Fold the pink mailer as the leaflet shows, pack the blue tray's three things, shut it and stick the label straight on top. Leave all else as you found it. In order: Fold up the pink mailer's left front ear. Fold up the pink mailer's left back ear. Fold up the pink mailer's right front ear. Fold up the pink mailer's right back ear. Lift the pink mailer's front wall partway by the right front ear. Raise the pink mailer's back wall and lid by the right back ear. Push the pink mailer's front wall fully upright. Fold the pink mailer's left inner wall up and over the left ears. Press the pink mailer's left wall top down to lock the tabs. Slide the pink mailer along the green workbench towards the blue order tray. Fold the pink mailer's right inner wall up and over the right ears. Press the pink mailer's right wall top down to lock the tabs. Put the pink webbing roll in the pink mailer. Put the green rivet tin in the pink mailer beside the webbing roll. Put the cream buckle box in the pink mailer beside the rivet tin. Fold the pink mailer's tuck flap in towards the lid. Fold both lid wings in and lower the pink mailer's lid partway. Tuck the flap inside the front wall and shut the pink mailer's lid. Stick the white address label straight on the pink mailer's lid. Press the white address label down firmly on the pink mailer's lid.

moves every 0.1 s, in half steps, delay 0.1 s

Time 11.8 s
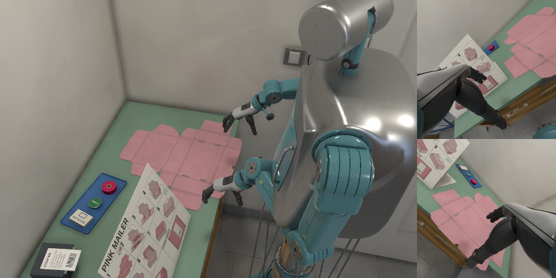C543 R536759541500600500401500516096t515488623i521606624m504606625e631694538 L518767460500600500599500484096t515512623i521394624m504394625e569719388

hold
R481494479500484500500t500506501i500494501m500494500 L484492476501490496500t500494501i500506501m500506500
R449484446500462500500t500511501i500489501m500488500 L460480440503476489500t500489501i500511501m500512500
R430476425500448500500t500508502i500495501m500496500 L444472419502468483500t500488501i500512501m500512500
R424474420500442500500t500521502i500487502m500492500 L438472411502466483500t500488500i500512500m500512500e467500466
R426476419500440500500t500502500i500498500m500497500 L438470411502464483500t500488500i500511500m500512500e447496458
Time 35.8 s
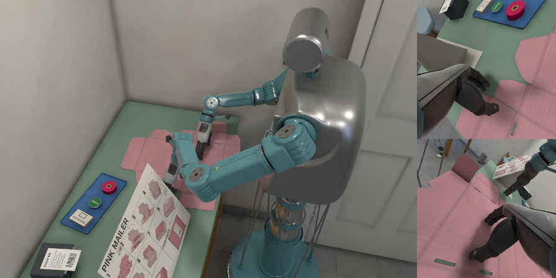C543 R500811565499600499462499407078t516499624i521592626m505592625e576754597 L474803510522593531554462575045t515483625i521423625m504424626e501731448

hold
hold
L498504501
L499504503
hold
hold
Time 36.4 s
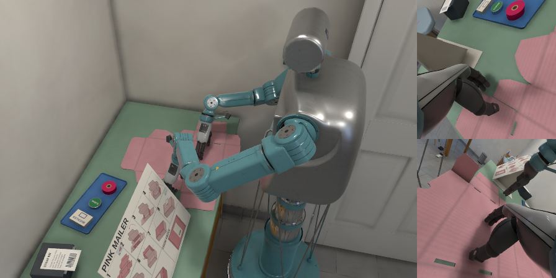C543 R500811565499600499462499407078t516499624i521592626m505592625e576754597 L474803510521593531554463576045t515483625i521423625m504424626e501731448

hold
L498526507
L499546511
L501536515
L499514517
L502508518
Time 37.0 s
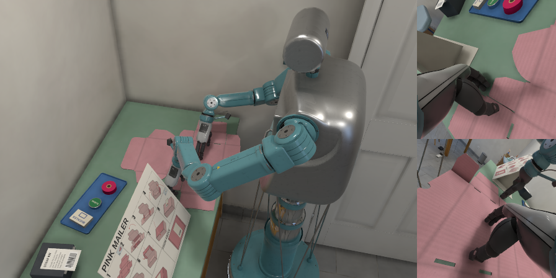C543 R500811565499600499462499407078t516499624i521592626m505592625e576754597 L474809512521593530554463576044t515483625i521424625m504424626e503734453

L502506518
L500500513
L501494510
L499488511
L499482509i501503500
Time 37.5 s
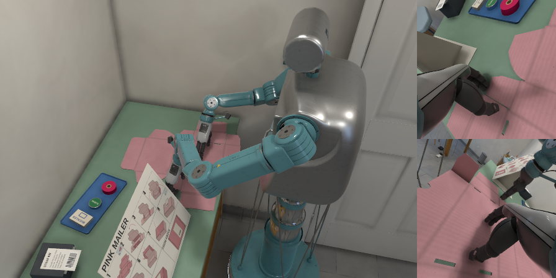C543 R500811565499600499462499407078t516499624i521592626m505592625e576754597 L475808515521593530554463576046t515483625i520420625m504424626e503734454

L497478511i502505500
L499474515i502506500e490484503
L500470519i502507500
L501468523i501508500
L501466529i501509499
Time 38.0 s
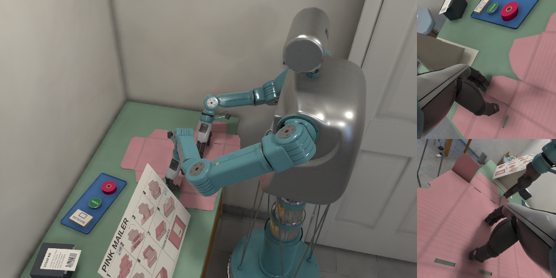C543 R500811565499600499462499407078t516499624i521592626m505591625e576753597 L475802516521593530553463576047t515483625i521418626m504424626e501731455

L503466535i501511499
L503470541i501511499
L505476549i501511499
L508484556i501510499
L511496560i500507499
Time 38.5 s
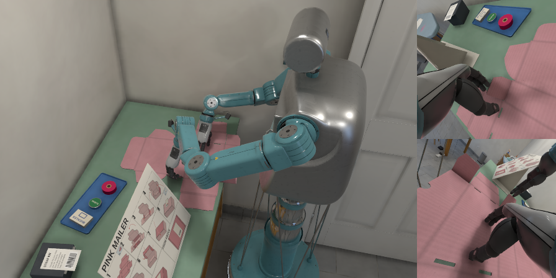C543 R500811565499600499462499408078t516499624i521592626m505591625e576753597 L475792525520593530554464576043t515484625i522426625m504424626e500727463

L511506560i499502500
L509512560i499498501
L508520556i500495501e519494559
L507528548i500493501e518490555
L505534541i500492501e519492551
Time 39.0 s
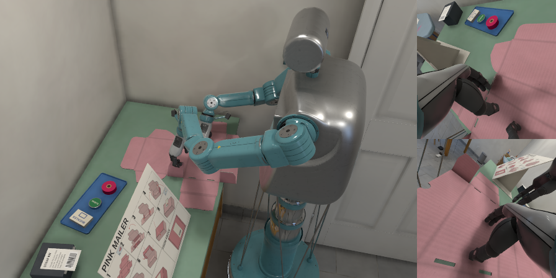C543 R500811565499600499462499407078t516499624i521592626m505592625e576754597 L478794539521593530554463576041t515483625i521432624m504424626e503727475

L502538533i499491502e524498547
L500534527i499494501
L500532519i500496500
R505514503 L500530513
R505500503 L499526509
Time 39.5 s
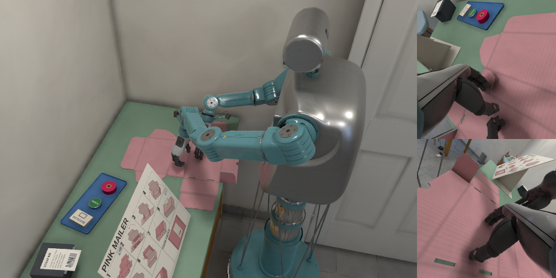C543 R500811565499600499462499407078t516499624i521592626m505592625e576754597 L479802546522593530554463576045t515483625i521422626m504424626e509726487

R503486501 L497520505
R500476500t500499500m500502500 L499514503
R500480500 L503512501i500500501
Li501499501
hold
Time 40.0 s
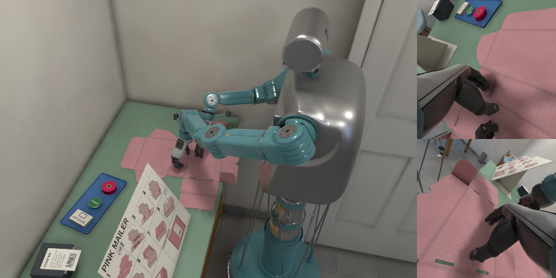C543 R501807565500600500462500407080t515499624i521594626m504595625e576753599 L478806547521593530554463576045t515483625i521423625m504424626e512727491

hold
hold
R505498522500524500500t500503500m500497500 L507474502502510499500t500502500i501495501m500498500
R511496541500548500500t500509500i500494499m500492500 L512444498499522504500t500507500i501488500m500492500
R514494544501558497500t500512500i500491499m500488500 L516452492497536511500t500513500i501483499m500487500
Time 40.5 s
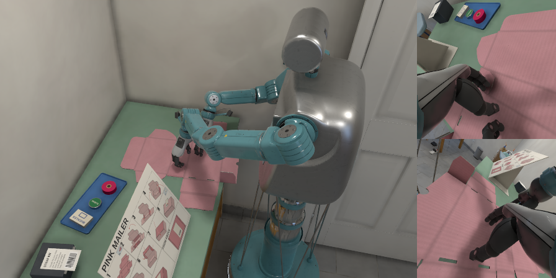C543 R502807568500600500451501413078t515501624i521593626m504593625e579754599 L479802547521593529558464573048t515484625i521420626m504422626e511727489

R512494538501560496500t500512500i500490500m500488500 L524482490496550514500t500515500i500483499m500485500
R509498535504558492500t500510500i500489500m500490500 L526500489494558515500i500492500
R508502531504558488500t500508500i500493500m500497500e528514482 L525504492493558517500i499499500
R507500529504558486500t500499500i500499500m500498500e519516475 L525502494494558519500i499503500e490506470
R507500529504558486500t500499500i500499500 L525502494495558516500e488504468
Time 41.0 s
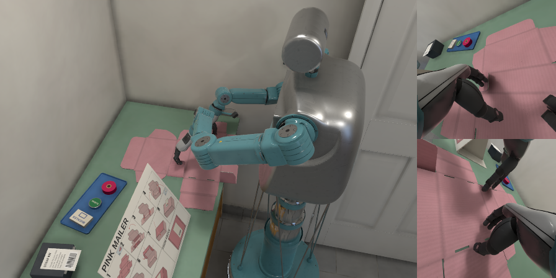C543 R505806578508600501413507451047t515517624i521579625m504579625e591756600 L485799545517597514590479539080t515500625i521404625m504406626e504726478

R506500530504558486500t501514498i500489499m500493499 L527502491495558516500i500502500e486496471
R506502530504558486500t500502500i500498500m500498500 L525502492495556516500e485490473
R507502529506556487500t500509498i500494499m500496499 L527504491495556516500e486490475
R511500528506556487500t499494500i500504500m500502500 L527506491495558516500i500499500e486490477
R521498525503558489500 L523506493496558514500m500500499e484486476
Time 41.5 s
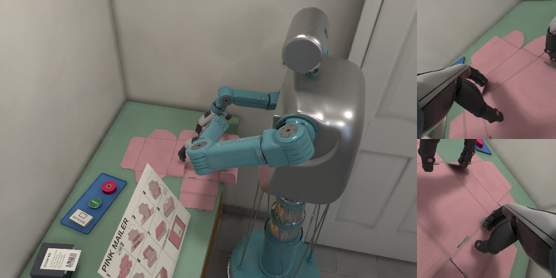C543 R507806586520598497402520502036t516523623i521573625m504575625e593760593 L492799542505600503599495487079t515501625i521407625m504406626e501725471

R532496521499558490500 L517508494499558509500e482484472
R548496518497558490500 L511512496499560503500e484482470
R557494515495558491500 L510514499500560500500e484478471
R563496513496558493500 L510512499500560500500
R563496513496558493500 L510514497500560500500
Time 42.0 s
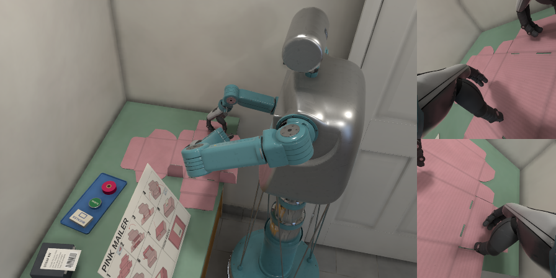C543 R519804591523596482419529552045t515517624i521576625m504577625e598763585 L496802541500600500577500437080t515501625i521406625m504406625e496721463

R563494511495558491500e535504478 L508514499500560500500
R563494511493558492500e535500491 L508514498499560498500
R561498514494558494500e536500488 L508512499499560498500m500500501
R556502511496552493500e535498497 L508514499501556497500e494484502
R535502505498532494500e523496505 L506524500501544497500e503506501
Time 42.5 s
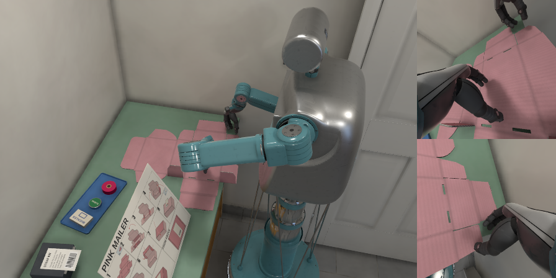C543 R536803594514593466463537585045t515517624i521576625m504577625e610763579 L498806541500600500527500404080t515501625i521406625m504406625e493713461

L504534499500530500500e507518508
L504538501500516500500e511526507
L502536499e513532500
L503528495
L502528493t501498500m501496501
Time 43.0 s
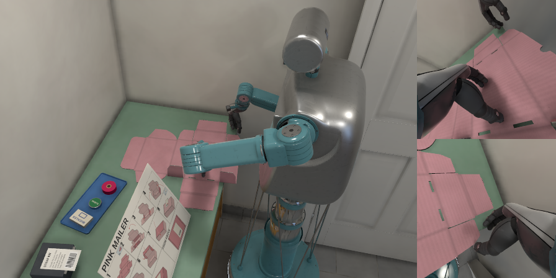C543 R538803594513593465468537587045t515517624i521576625m504577625e611763580 L499811542500600501513501401080t514502624i521406625m504409625e495717462

Lm501495501
Lt501497500
Lm501493501
Lt501496500
Li500501500m501492502
Lt501495501
R499500503 Lm501492502
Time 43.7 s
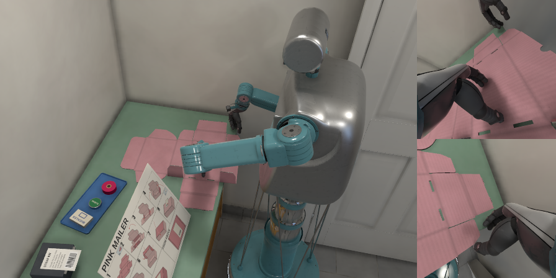C543 R538803594513593465468537587045t515517624i521576625m504577625e611763580 L498811541500600501513501401081t515502624i521405625m504408624e495717462

Lm500491502
Lt501495501
Lm500490502
R497514499
R496536493500502500500 Lt501494501m500489502
R496540489
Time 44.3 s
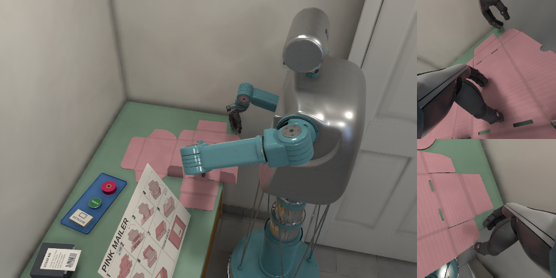C543 R538805594513593465468537587045t515517624i521576625m504577625e611763579 L498811541499600501513501401080t515502624i521406625m504408625e495718461

R496524487 Lm500488502
R496508487
R497504484 Lt501494501m500487501
R496502487
R497496490i501500501 Lm500486501
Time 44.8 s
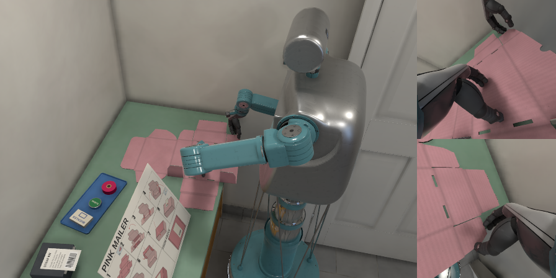C543 R538809591512593466468536588045t515517624i520577625m504577625e612764577 L498811541499600502513502401079t515501624i521406625m504408625e495718461

R497490490496498499500i501498501
R496484493 Lm500485501
R496480493498496501500i502493500
R494476489498494501500i502491500 Lt501493501
R493472485498494501500i502490499 Lm500484500
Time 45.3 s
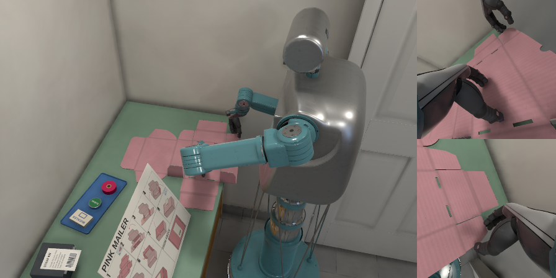C543 R538805589513593466468537587048t515517624i520583626m504577625e611764576 L498811541499600502513502401079t515501624i521406625m504408625e495718461

R492470482498494501500i502489499
R491470478498492501500i502487499 Lm500484500
R491470471496492499500i502487499e490500509
R491472465496492499500i502487498e490498520
R490476457496492499500i502487498e488498514
